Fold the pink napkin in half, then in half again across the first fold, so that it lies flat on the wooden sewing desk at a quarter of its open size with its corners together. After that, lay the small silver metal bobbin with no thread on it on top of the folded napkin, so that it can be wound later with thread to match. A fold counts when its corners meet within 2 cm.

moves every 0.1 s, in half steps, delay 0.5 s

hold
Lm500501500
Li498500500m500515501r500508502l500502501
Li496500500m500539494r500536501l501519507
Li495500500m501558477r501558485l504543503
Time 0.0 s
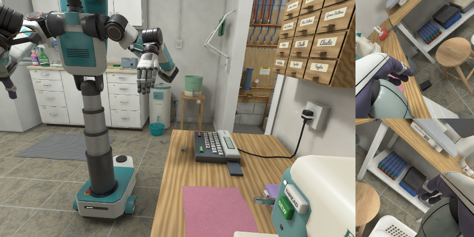C520 R386532357500600500495500400093t515490622i521603619m504605623r487605619l472601598e327518428 L468535429500600500505500600093t515510622i521397619m504395623r487394619l472398598e486529522

Lm502552466r503561465l509561482
Lm502531470r504540462l509549468
Li499500500r503517471l507527470
Lm501503493
hold
L506498489500494500500t500496500i500503501r500501497l501501497
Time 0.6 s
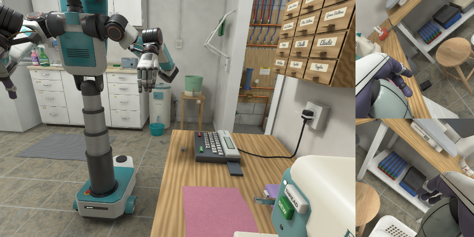C520 R386532357500600500495500400093t515490622i521603619m504605623r487605619l472601598e327518428 L468535429500600500505500600075t515510622i517397619m505444612r487441616l473428605e486529522

L518496471500482500500t500492500i500506502l501500498
L528494454502472500500t500490500i500509503
L532492445502466502500t500489500i499510503
L536492440500464502500t500489500i499511502
L536492440500464500500t500489500i500511502
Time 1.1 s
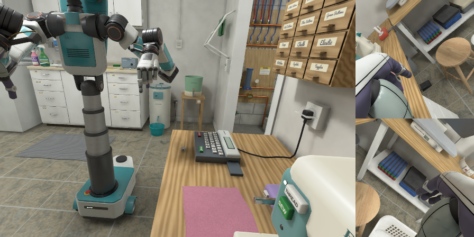C520 R386531357500600500495500400093t515490622i521603619m504605623r487605619l472601598e327518428 L468535429500600500504500600065t515510622i516397619m506463587r491468580l481468573e486529522

L536490440500464500500t500490500i500511501
L536490440500464500500t500493500i500506501
L534492440500464500500t500494500i500504500
L534492440500464500500t500496500i500504500
L536492440500464502500t500503500i500505500m500500499r500500499
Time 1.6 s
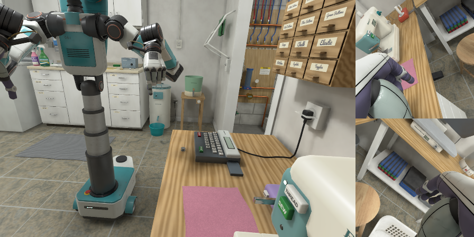C520 R386532357500600500495500400093t515490622i521603619m504605623r487605619l472601598e327518428 L477533415498600501475499597043t515495622i515411622m507463587r491469578l482468571e493525509

L536492440500462502500t501491498i501517498m500502496r500501496l501501497
L536490440500462500500t500502500i500501500m499500500r500500499l501500500
L536490440500464500500t500498500m500500501
L536492440500464500500m500499502r500499502
R500498502 L536492442500464500500r500500501
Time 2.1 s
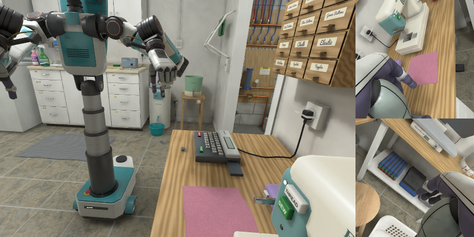C520 R386532357500600500495500400093t515490622i521603619m504605623r487605619l472601598e327518428 L486531398497600502443497582027t515484622i515421623m507463587r491469578l482468571e499516491

L534492440500464500500
L533492438500464500500i500499500
L533492438500464500500
L533492438500464500500
R500498502 L533492438500464500500
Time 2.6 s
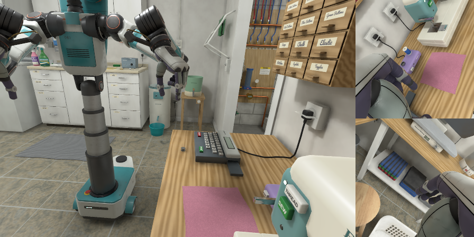C520 R387532357500600500495500400093t515490622i521603619m504605623r487605619l472601598e327518428 L497529381495600502418495557025t515483622i515423623m506464587r491469578l482468570e497511472

L536492440500464500500
L533492447500468500500
L526494458498474500500
L516496473498484500500
hold
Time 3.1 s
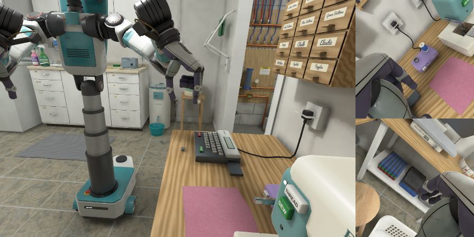C520 R386532357500600500495500400093t515490622i521603619m504605623r487605619l472601598e327518428 L507527364494600501403493524025t515483622i515422623m506464587r491469578l482468570e486509449

L500500498
L500500500
hold
R500502500 L500504500
R500512500e509520505 L500512502e498516498
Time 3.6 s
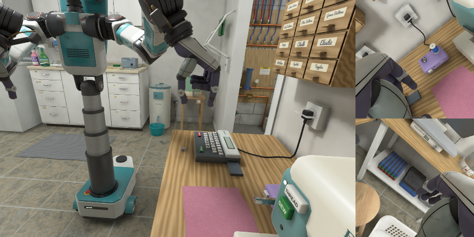C520 R386532357500600500495500400093t515490622i521603619m504605623r487605619l472601598e327518428 L513526352492600500400492501025t515483622i515422623m506464587r491469578l482468570e474496431

R500524502e513540506 L500524502e495532497
R500536502e513550504 L498536500e495544495
R498542502e511554504 L498542502e495552495
R498546502e511556506 L500546502e493552495
R500544500e509550505 L500544498e495548495
R502536498e508544499 L500536498e499542494
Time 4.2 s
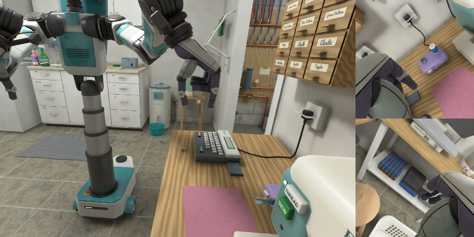C520 R386534357500600500495500400093t515490622i521603619m504605623r487605619l472601598e329522429 L513528352493600500400493501025t515483622i515422623m506464587r491469578l482468570e473500431

R500534500e508544497 L500534502e499542496
R500538500e508546499 L500536502e499546496
R500538500e506546499 L500538500502500500500e499546496
R498538502e506548499 L498538500e499548496
R498538502e506550499 L498538500e499550496
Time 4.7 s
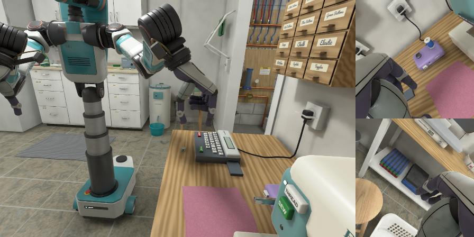C520 R386545358500600500495500400093t515490622i521603619m504605623r487605619l472601598e331534431 L513539352492600500400492501025t515483622i515422623m506464587r491469578l482468570e472512430

R500540502e508550499 L498540502e499552496
R500542500502500500500e508550499 L500540500e499552496
R500542500e508550499 L500542500e499554496
R500542500e508552501 L500542500e499554496
R500538502e508552501 L500538500e499552496
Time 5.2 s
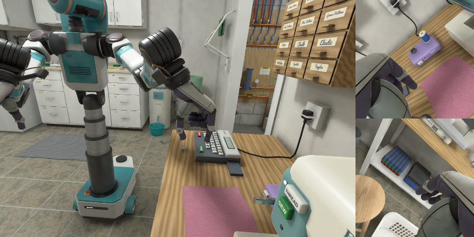C520 R386557357500600500495500400093t515490622i521603619m504605623r487605619l472601598e333550430 L513551352493600501400493501025t515483622i515422623m506464587r491469578l482468570e472528429

R500538502e508550499 L498536502e499552496
R498536500e510550499 L498536502e497554494
R500532502e512550498 L500534500e497552492
R500526502498500500500e514546496 L500526500e499548492
R500514500e514530500 L500512502498500498500e495532495
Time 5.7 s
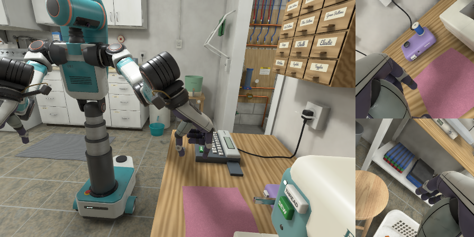C520 R386568357500600501495501400093t515490622i521603619m504605623r487605619l472601598e335562430 L513562352493600501400493501025t515483622i515422623m506464587r491469578l482468570e472539428

Re511512504 Le493514497
R500496502
hold
hold
hold
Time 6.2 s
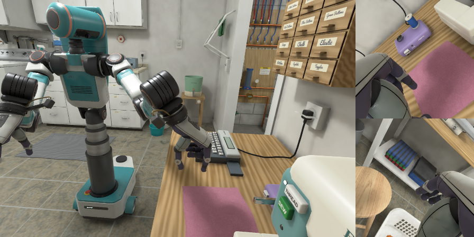C520 R386577357500600500495500400093t515490622i521603619m504605623r487605619l472601598e338576429 L513572352493600501400493501025t515483622i515422623m506464587r491469578l482468570e471554426

L495522497
L492546489
L490560485500500502500
L490562485
R498500502 L490562487500502500500
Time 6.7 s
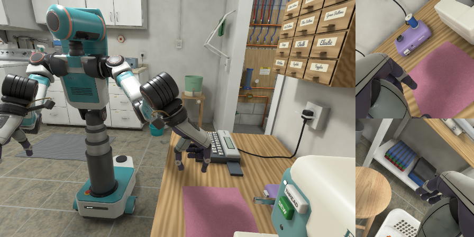C520 R386578357500600500495500400093t515490622i521603619m504605623r487605619l472601598e339577430 L513572352493600500400493501025t515483622i515422623m506464587r491469578l482468570e471556426

L490558489
L495544493
L497530496
L500524500
L500520502
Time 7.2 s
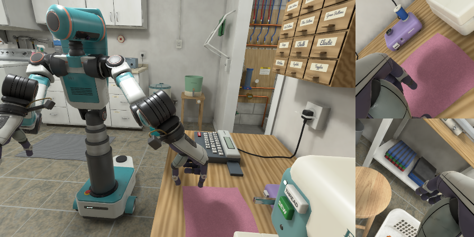C520 R386578357500600500495500400093t515490622i521603619m504605623r487605619l472601598e339577430 L511584349492600500400492501025t515483622i515422623m506464587r491469578l482468570e468559426

L500510502
hold
hold
L498506502
L499504504
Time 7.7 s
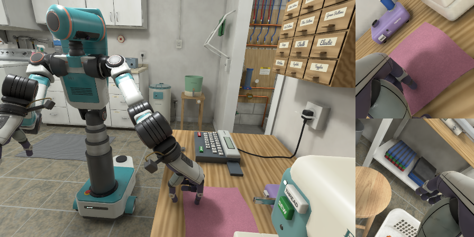C520 R386578357500600500495500400093t515490622i521603619m504605623r487605619l472601598e339577430 L510596347493600500400493502025t515483622i515422623m506464587r491469578l482468570e465562426

L488504514500504502500i499499500
L476504528502508502500i499499500
L467502535502510502500
L465502539500512502500
R500500500 L465502537500512502500i500502500
L463502536502512502500
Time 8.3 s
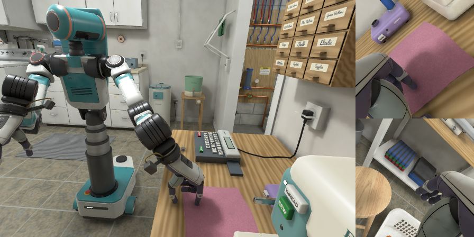C520 R386578357500600500495500400093t515490622i521603619m504605623r487605619l472601598e339577430 L510596348493600500400493502025t515483622i516422623m506464587r491469578l482468570e465565428

R500498500 L466502533502510502500i500503500
L472502528500508502500
L483502519500506502500
hold
L501502504502500502500
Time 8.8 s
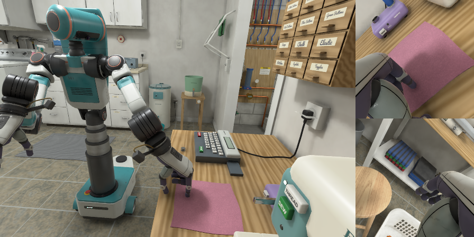C520 R386578358500600500495500400093t515490622i521603619m504605623r487605619l472601598e339577430 L502596356494600500401494512026t515483622i515420623m506464587r491469578l482468570e467574437

L500502502i500503500
L498502502
R500500500 L486504504500498502500
L477502507500494502500
L471502506502492502500
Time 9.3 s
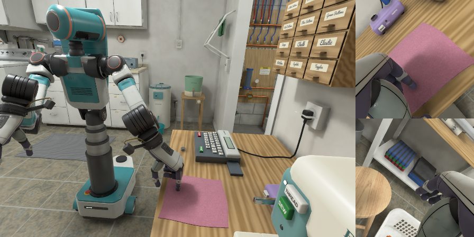C520 R386578357500600500495500400093t515490622i521603619m504605623r487605619l472601598e339577430 L496596362494600501402494518026t515483622i515421623m506464587r491469578l482468570e467579442

L470504504502490502500
L468502505500490502500e489504494
L472502502500490502500
L486502498i501503500
hold
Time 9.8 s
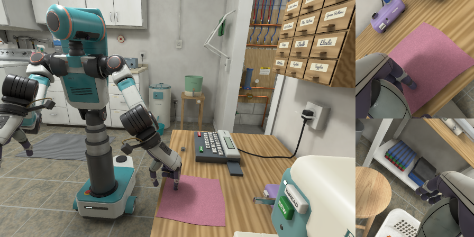C520 R386578357500600500495500400093t515490622i521603619m504605623r487605619l472601598e339577430 L494596362493600501401493516025t515483622i515422623m506464587r491469578l482468570e466580442

hold
hold
Li501501499
L498502500500500500500
R498500502 L498498488499498492500
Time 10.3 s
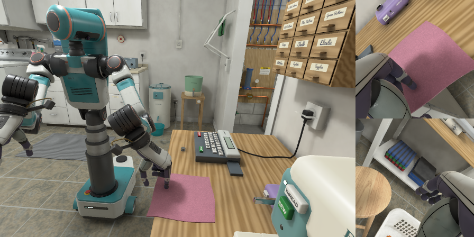C520 R386578357500600500495500400093t515490622i521603619m504605623r487605619l472601598e339577430 L487596363493600500401493508025t515483622i515422623m506464587r491469578l482468570e463580440

L498492474500498484500
L497494466498496476500i499499501
L497502464497496468500i499498501
L497508476497498466500
L495508491497500466500
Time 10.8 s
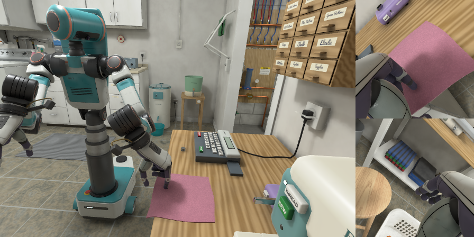C520 R386578357500600500495500400093t515490622i521603619m504605623r487605619l472601598e339577430 L488596363493600501401493508024t515483622i516423622m506464587r491469578l482468570e463580440

L494510501497500466500
L494512501497500466500
L494512501499500466500
L498510502499500468500
L512508500498500476500
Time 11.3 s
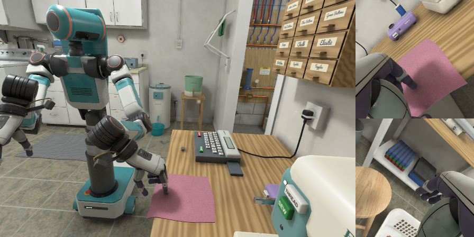C520 R386578357500600500495500400093t515490622i521603619m504605623r487605619l472601598e339577430 L488596355518598499402518505025t515483622i515422623m506464587r491469578l482468570e460578435

L524504500498500486500
L518500501499500494500
R500498500
R498500498
hold
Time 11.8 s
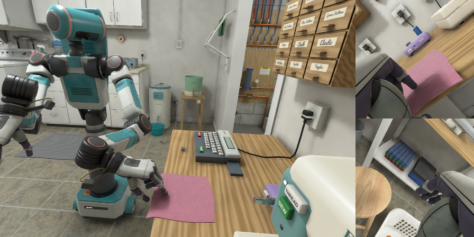C520 R386578357500600500495500400093t515490622i521603619m504605623r487605619l472601598e339577430 L488599354549587498413549504025t515483622i515422623m506464587r491469578l482468570e458581437

hold
hold
R500498502
L501498504
L503498504
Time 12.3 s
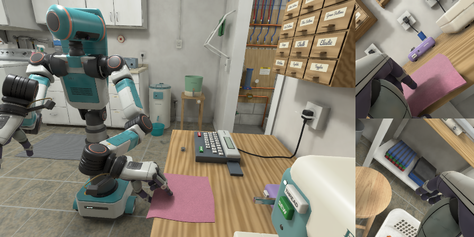C520 R386578357500600500495500400093t515490622i521603619m504605623r487605619l472601598e339577430 L491600354554584497416554504025t515483622i515422623m506464587r491469578l482468570e459581438

hold
hold
hold
L498498502t500497500i500503500
L496498501t500495500i500505500
L496496501
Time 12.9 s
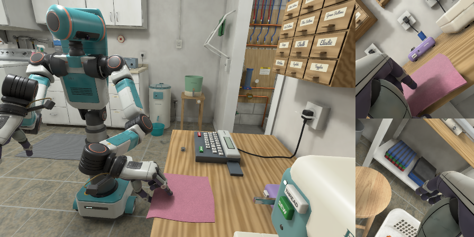C520 R386578357500600500495500400093t515490622i521603619m504605623r487605619l472601598e339577430 L491600354554584497416554504025t515483622i515422623m506464587r491469578l482468570e459581438

L494496501t500496500i500506500
R500498502 Lt500497500i500506500
L496496501t500497500i500506500
Lt499496500i500506499
R500498502 L496496503t499496500i500506499
L496496503t499495500
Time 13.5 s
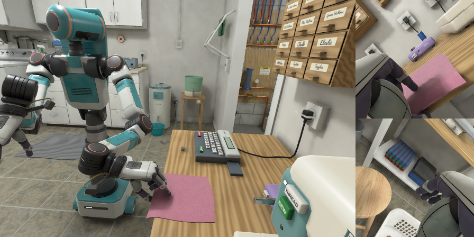C520 R386578357500600500495500400093t515490622i521603619m504605623r487605619l472601598e339577430 L491599354554584497416554504019t515479622i515426623m506464587r491469578l482468570e459581438

L496498501t500495500i500500501
R500500500 L496496501t501495500
R498500500 L494496501t500495500i500499500
Lt500495500i500503500
L496498501t500495500i500502500
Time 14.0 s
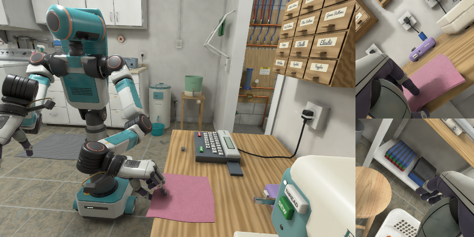C520 R386578358500600500495500400093t515490622i521603619m504605623r487605619l472601598e339577430 L490599355554584497416554504009t515474622i515436622m506464587r491469578l482468570e458582438

L496496501t500495500
L496496501t500496500i500502500
R500498500 L496496501t500495500i501504499
L496498501t500495500i501505499
Lt500495500
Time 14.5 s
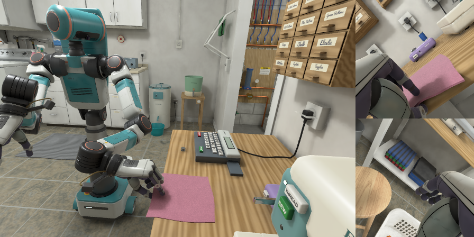C520 R386578357500600500495500400093t515490622i521603619m504605623r487605619l472601598e339577430 L489598355554584497416554504001t515466622i516437622m506464587r491469578l482468570e458582438

Lt500495500i499496501e506496499
Lt500494499
L500498502t500493499i500499500
Lt499493499i500504500
Lt502495497i503504500
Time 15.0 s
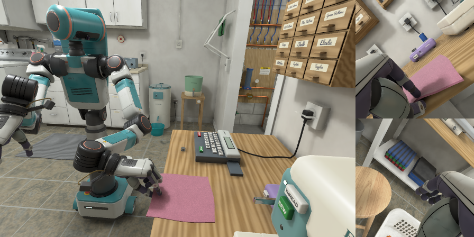C520 R386578357500600500495500400093t515490622i521603619m504605623r487605619l472601598e339577430 L487598355554584497416554504000t515460623i517442621m506463587r491469578l482468570e458582438

Lt504490493i503510497
Li503506498
Li502506498
Li502509497
R500500500 L500500500i501511496
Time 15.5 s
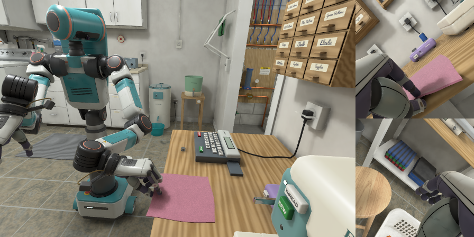C520 R386578357500600500495500400093t515490622i521603619m504605623r487605619l472601598e339577430 L487598355554584497416554504000t516459624i516441622m506462587r491469578l482468570e458581438

R498500500 L498498498t500493497
hold
Li500511496
R500498502
hold
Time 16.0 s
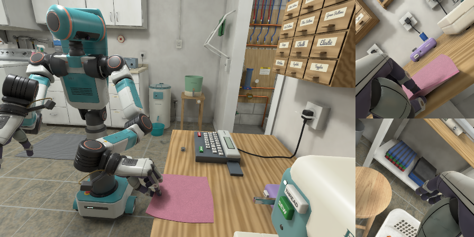C520 R386578357500600500495500400093t515490622i521603619m504605623r487605619l472601598e340577430 L488598355554584498416554504000t520457620i521443621m506463587r491469578l482468570e459581438

hold
hold
hold
hold
L514484502500500516500
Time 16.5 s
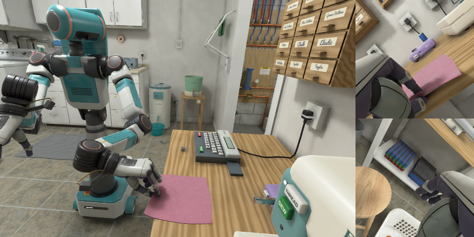C520 R386578357500600500495500400093t515490622i521603619m504605623r487605619l472601598e339577430 L487597355554584497416554504000t520457620i522445621m506463587r491469578l482468570e458581438

L531470502501500534500
L536466501502500538500
L534472499502500538500
L536474499502500538500
L542476500502500538500
L546472499502500538500
L550468497503500536500
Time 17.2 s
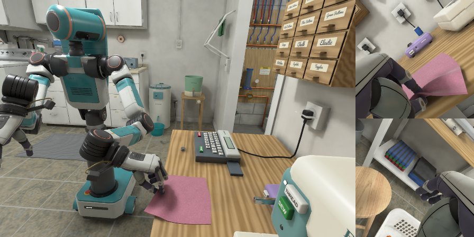C520 R386578358500600500495500400093t515490622i521603619m504605623r487605619l472601598e339577430 L491594355540592498408540504000t520457620i523445621m506463587r491469578l482468570e461580437

L564468493502500528500
L577474491501500520500
R500498500 L590498493500500514500
L590526495499500510500
R502500500 L551550505500498512500
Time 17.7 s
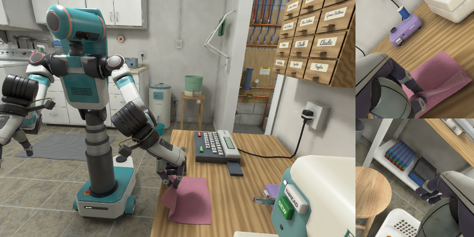C520 R386578357500600500495500400093t515490622i521603619m504605623r487605619l472601598e339577430 L502587354504600500400504505000t520457620i523445621m506463587r491469578l482468570e465572433

R502498502 L506560511500498512500
L491542507499500508500
hold
hold
L496498501
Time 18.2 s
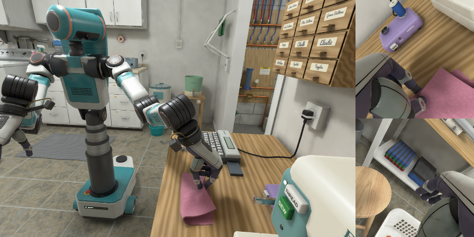C520 R386578357500600500495500400093t515490622i521603619m504605623r487605619l472601598e339577430 L522587352485599501401485505000t520457620i523445621m506463587r491469578l482468570e472557427

hold
R498500500
L500500500
L499502494
L501502490
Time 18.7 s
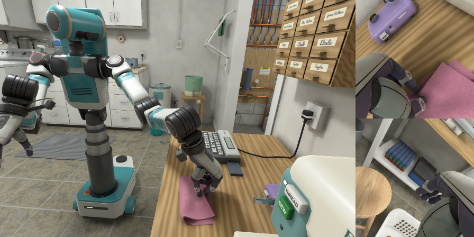C520 R386578357500600500495500400093t515490622i521603619m504605623r487605619l472601598e340577430 L521595354480598501402480504000t520457620i523445621m506463587r491469578l482468570e472559428

hold
L500500498
hold
hold
hold
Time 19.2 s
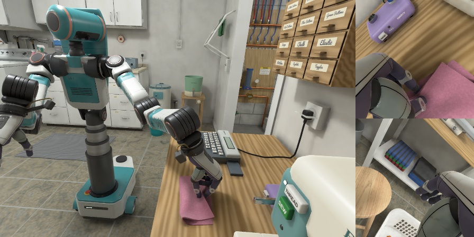C520 R386578357500600500495500400093t515490622i521603619m504605623r487605619l472601598e339577430 L521595352480598501402480504000t520457620i523445621m506463587r491469578l482468570e471558427

R498498500 L498498498
Lt494518502i492488502
R498498500 Lt493524501i489481502
L502498500t493530500i487475501
L504496501t498516500i496484500
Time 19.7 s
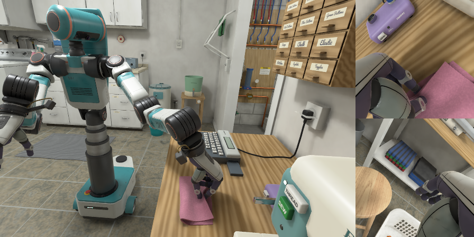C520 R387578358500600500495500400093t515490622i521603619m504605623r487605619l472601598e340577430 L521595352480598501402480504000t520457620i523445621m506463587r491469578l482468570e471557427

L506494501t501506500i500494500
L508494503t502499500i501500500
L506492501500500498500
L504488501499500494500
L502480500499506494500
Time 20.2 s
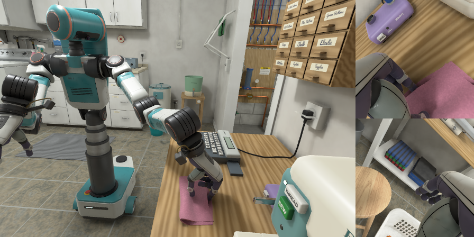C520 R386578357500600500495500400093t515490622i521603619m504605623r487605619l472601598e339577430 L521595352480598501402480505023t513482622i514424623m506463587r491469578l482468570e471557427

L500472498500518498500
L489472492500528502500
L471484480501534504500
L455496470503536504500
L451500467503536504500
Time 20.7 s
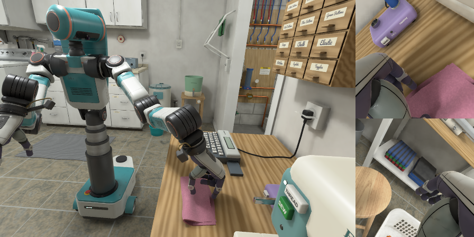C520 R386578357500600500495500400093t515490622i521603619m504605623r487605619l472601598e339577430 L523592352483599501402483506025t515483622i515422623m506463587r491469578l482468570e472557427

L457508470501532504500
L471520478501522504500
L484526490500512502500
L493528497
L510522501498496500500
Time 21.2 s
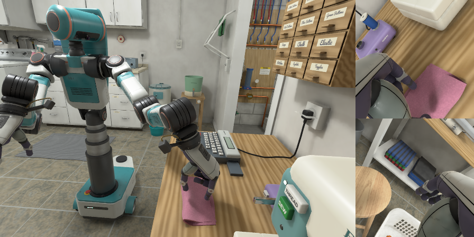C520 R386578358500600500495500400093t515490622i521603619m504605623r487605619l472601598e339577430 L515589347482598508408481533025t515483622i515422623m506463587r491469578l482468570e471557427

L531510502498488500500
L546504507500480502500
L554504510502476502500i500497500
L557504516502474500500i500496500
L558504524500472500500i500495500
